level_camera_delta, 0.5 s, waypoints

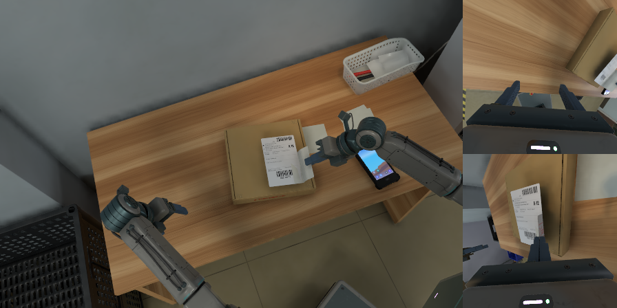R 141 1041 492, -69 73 -1, 72 68 14, 0. L -259 1004 308, 34 92 18, 78 -38 50, 82. Camera 1904, -8 89 45, 100 9 0

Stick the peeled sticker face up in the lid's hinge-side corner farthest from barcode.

R491493481491499499501 L603523560523518463491
